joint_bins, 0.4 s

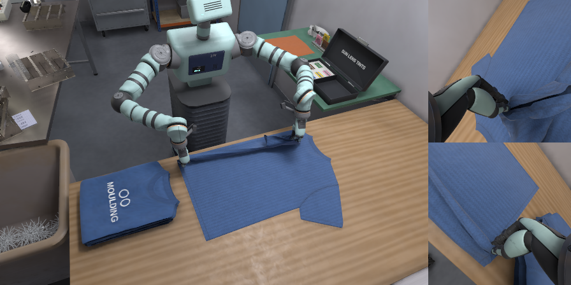R joints 71 62 -53 93 106 -102 76, 551 -249 52, -44 0 -90, 90 1 -44, 0, tips 10 33 105, 18 41 105, 3 43 105. L joints 79 58 -51 80 100 -93 52, 635 243 113, -23 5 -97, -95 22 23, 0, tips 12 -32 104, 18 -39 104, 3 -38 105. Torso joints 175. Base. Camera 1252 -393 985, -61 25 -75, 34 94 3

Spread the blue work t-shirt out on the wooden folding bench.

131 119 125 109 133 124 119 0 128 128 128 128 128 128 128 128 128 121 109 129 96 105 153 104 0 128 128 128 128 128 128 128 128 128 128 128 128 128
